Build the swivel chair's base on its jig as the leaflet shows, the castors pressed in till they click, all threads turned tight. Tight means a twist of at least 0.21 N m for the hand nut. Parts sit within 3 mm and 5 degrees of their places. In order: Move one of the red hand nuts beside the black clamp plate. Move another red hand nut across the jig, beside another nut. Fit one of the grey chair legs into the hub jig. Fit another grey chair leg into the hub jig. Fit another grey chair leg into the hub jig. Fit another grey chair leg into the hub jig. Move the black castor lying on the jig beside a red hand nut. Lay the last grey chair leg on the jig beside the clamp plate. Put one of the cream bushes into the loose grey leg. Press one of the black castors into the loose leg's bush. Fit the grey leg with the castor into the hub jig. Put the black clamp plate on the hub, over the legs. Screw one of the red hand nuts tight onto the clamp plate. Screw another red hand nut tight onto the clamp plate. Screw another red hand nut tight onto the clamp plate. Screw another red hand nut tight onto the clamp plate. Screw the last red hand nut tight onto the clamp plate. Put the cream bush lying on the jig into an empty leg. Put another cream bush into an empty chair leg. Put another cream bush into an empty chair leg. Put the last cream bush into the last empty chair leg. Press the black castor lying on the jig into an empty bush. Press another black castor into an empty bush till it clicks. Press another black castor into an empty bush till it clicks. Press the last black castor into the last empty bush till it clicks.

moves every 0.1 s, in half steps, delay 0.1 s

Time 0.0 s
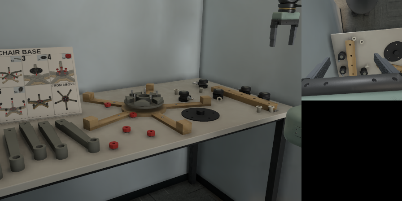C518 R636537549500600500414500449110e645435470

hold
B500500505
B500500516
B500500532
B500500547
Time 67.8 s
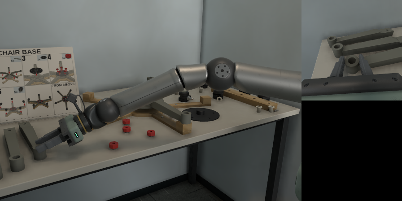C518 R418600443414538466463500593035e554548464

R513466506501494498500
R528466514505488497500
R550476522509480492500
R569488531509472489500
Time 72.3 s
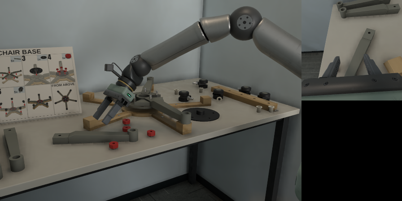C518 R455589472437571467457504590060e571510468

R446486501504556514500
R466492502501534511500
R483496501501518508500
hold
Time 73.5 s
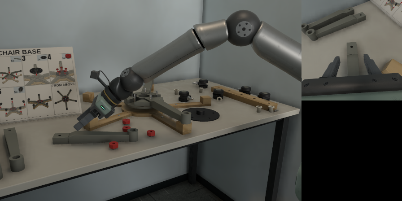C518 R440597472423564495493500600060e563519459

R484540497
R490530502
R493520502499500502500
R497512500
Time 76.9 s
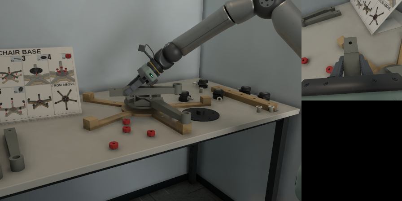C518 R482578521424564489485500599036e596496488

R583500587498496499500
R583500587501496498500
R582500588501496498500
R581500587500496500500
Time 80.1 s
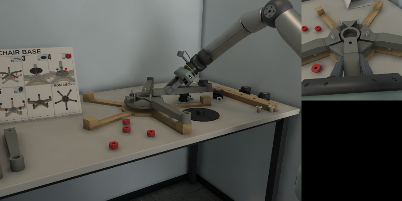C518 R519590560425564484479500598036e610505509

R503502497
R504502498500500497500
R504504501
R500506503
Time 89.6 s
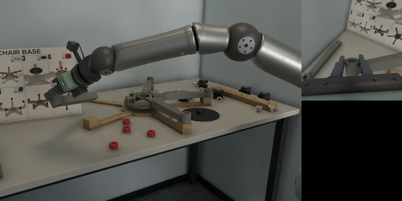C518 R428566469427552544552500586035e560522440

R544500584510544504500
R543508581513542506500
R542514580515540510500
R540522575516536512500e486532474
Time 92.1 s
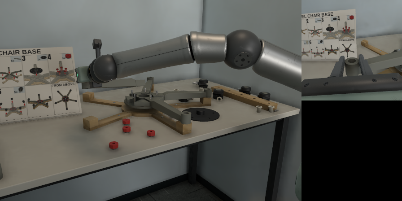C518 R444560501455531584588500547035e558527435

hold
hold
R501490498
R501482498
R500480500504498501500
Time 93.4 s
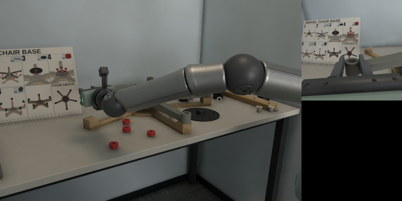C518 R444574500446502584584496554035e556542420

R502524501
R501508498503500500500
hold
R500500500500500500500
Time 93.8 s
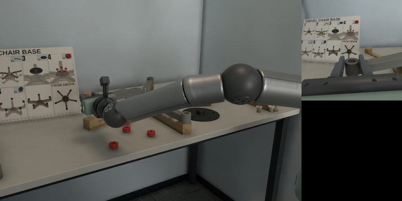C518 R444577500446500584584495554035e555545420

hold
hold
R500494500502498501500
R501488498
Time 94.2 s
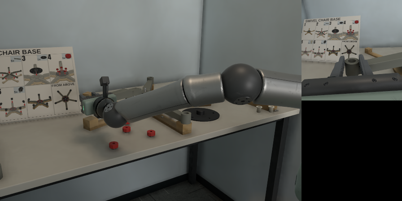C518 R444576500446500584584495554035e555545420

R501488498503498500500
R500496500506498500500
R502504501
R500508500
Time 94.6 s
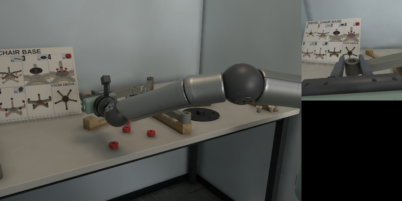C518 R445576500445498583583495555035e556545418

R500504500
hold
R502498501501498498500
R500498500
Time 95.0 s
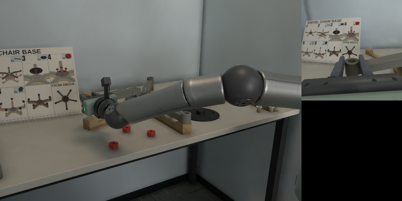C518 R445577500444498583583495556035e556546418

hold
hold
hold
R500500500504500498500
R501502498
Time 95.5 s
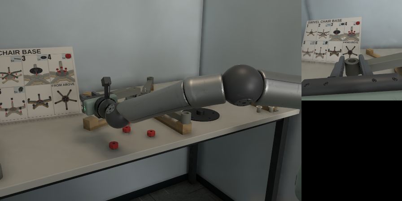C518 R445576500444498583583494556035e556546418

R501506498
R500508500503502500500
R500510500
R500512500
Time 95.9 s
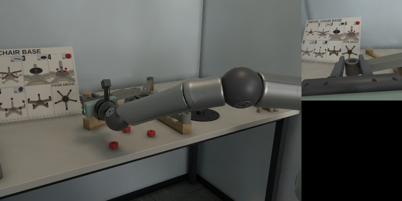C518 R445578500445497583583494555035e555548418

R500514500
hold
hold
hold
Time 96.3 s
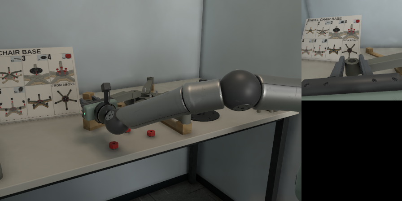C518 R445580500445497583583494555035e555549419

hold
R501506498
R501512498501498498500
R501512498
R501504498
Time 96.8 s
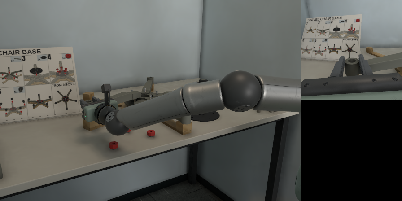C518 R445582499444497583583494556035e555550418

R503502500
R503502503
R499502504
hold
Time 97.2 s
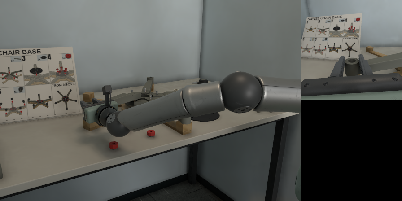C518 R445583500444497583583494556035e555550418

R497500500
R497500497
R498504499
R501508498
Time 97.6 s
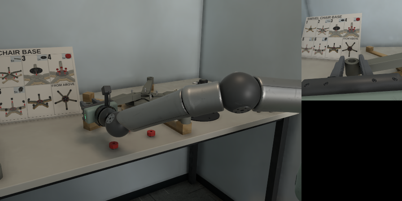C518 R444583500444497583583494556035e555551419

hold
hold
hold
R500508500
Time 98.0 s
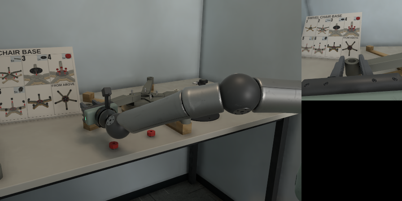C518 R445584500444497583583494556035e555551419

R502516501503500500500
R502520501
R501516498
R501510498
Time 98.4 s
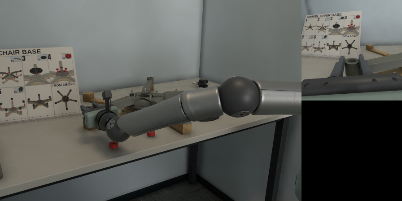C518 R445587500444497583583494556035e554553419

Re500510494
R500500500
hold
R500500500499500502521
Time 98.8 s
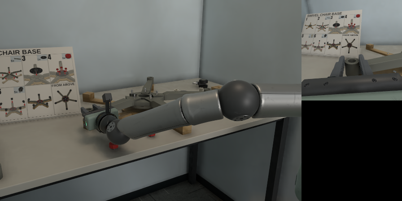C518 R445588500444496583583493556035e554555418

hold
hold
hold
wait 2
R500490500
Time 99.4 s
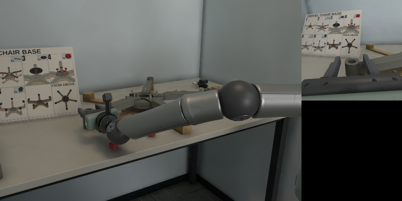C518 R445588500444496583583494556056e554555418

R504478501
R520462504
R540452509
R566448513
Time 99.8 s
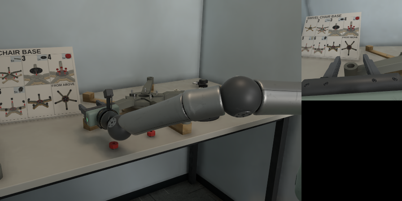C518 R448582500444496583583494556056e557548413

R590452518
R601456522e539468428
R596462521e537484434
R580468518e530482454
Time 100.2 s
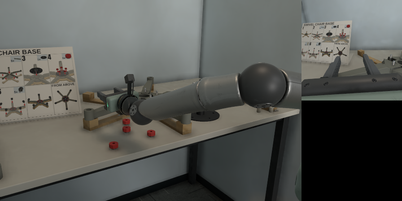C518 R468572504443496582582494556056e565541398

R566474516e522454487
R563476516500502500500e524388537
R575472518e534350570
R585464519e548354579
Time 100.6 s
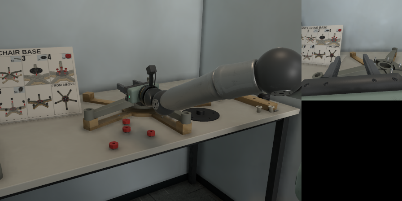C518 R483566508444497583583494556056e571519404

R595460520e559368581
R608454523e570378581
R614454525e582388588
R614456525e592398595
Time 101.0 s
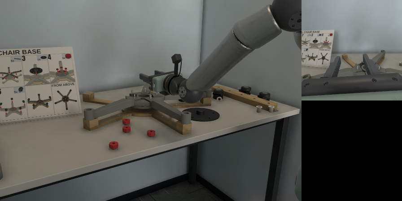C518 R503558512444497583583494556056e582498416

R612452527e597416575
R611452526e600434550
R609456524
R602460523
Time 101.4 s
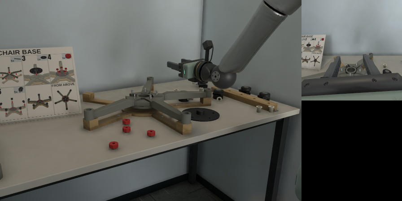C518 R531547517444497583583494556056e610476435

R575470518
R548482513
R522490506
R507496504
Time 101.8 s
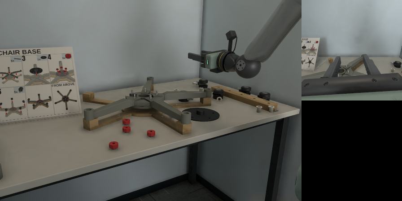C518 R545541520444497583583494556056e623471441

hold
hold
hold
hold
R497502503500500497500
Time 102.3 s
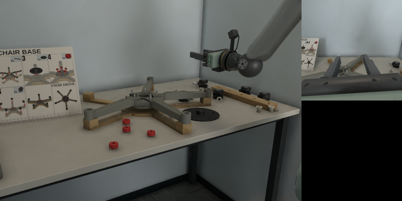C518 R546541521444497583583494556056e623471441

R493506505498498490500
R491510508496498486500
R488512511496498483500
R484514512496496478500
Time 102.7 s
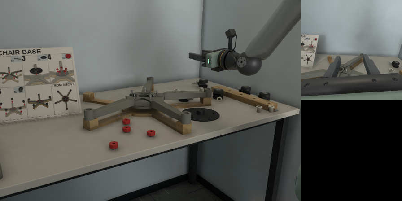C518 R544543522443502582582489557056e624471442

R482514514494492473500
R481514513494490471500
R479514511494488468500e522496517
R481512510494484465500
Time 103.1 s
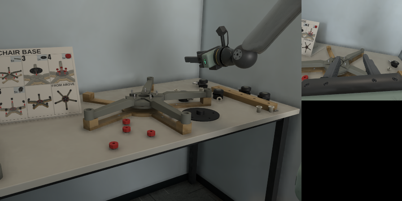C518 R540546525441515579576476561056e626470443

R482508508495480463500
R482504503496474462500
R486500501498470460500
R490494496499466459500
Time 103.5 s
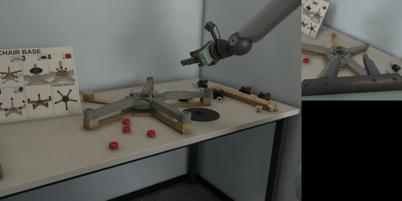C518 R536548526436538567553458574056e632469447

R491488489500462460500
R496482486504456459500
R497482479513446455500
R495490472522436450500
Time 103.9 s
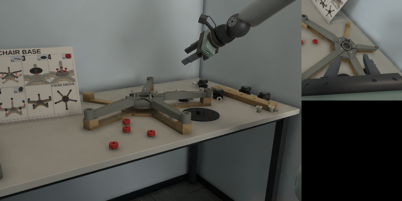C518 R534545524434558548511445583056e638469448

R491500468528428447500
R492510469532426446500e478502504
R498516472533424447500e475502510
R506520476536414444500e471504515
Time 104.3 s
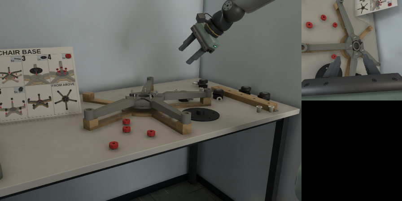C518 R533545518439574529451437560056e634469449

R510520480529418449500e468506515
R516516485524426455500e471506515
R521514489519428458500e474506517
R524512494514432459500e476508519
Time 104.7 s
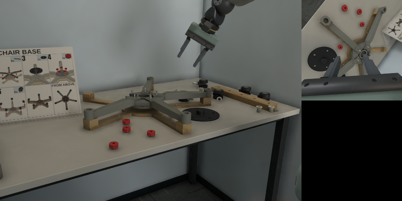C518 R536549513458590515409458501056e628470453

R527508497510436464500e477508520
R527504500507440468500e481506518
R527502503504444471500e483506520
R527500503503450473500e487506518
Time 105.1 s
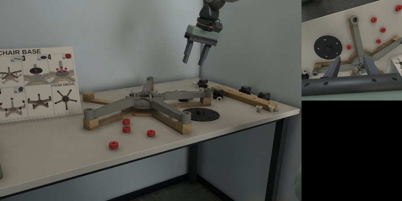C518 R542550513479598506413484454056e624472457

R526498504501456477500
R523496504499462483500
R519496503498468485500
R516496503498474487500
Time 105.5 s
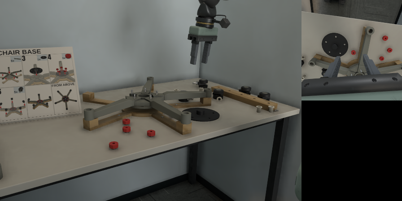C518 R547550514493600502431496428056e621473460

R513496503498482490500
R509498502498488493500e501502511
R504500501
hold
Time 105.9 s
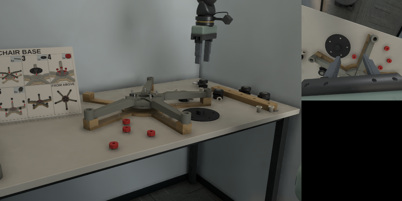C518 R549549514500600500441500420056e621473462

R498500499500500500500
R498500499
R500500500
R500502503500504500500
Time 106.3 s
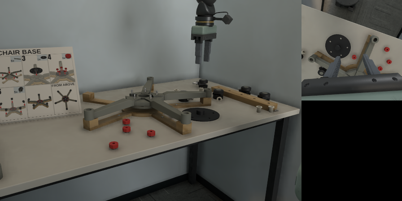C518 R549549514500600500441500420056e621473461

R499506513500514500500
R497512524500530500500
R496520541500552500500
R495528557500568500520
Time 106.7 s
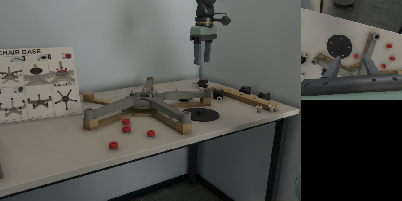C518 R549551518500600500427500431056e618475464

R494534567500578500500
R493534568500584500500
R493534568500584500500
R493534568500584500500
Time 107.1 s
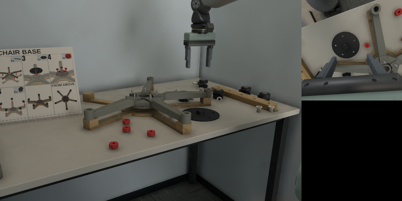C518 R548558533500600499401500485076e609481472

R493534568502584501500
R493534568503584500500
R496534568501584498500
R493536568500586500500
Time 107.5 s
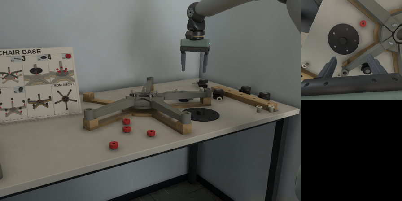C518 R546566548500600500413500549076e600489480

R494534570502586501500
R494534570502584501500
R493534568502584501500
R493536568500584500500
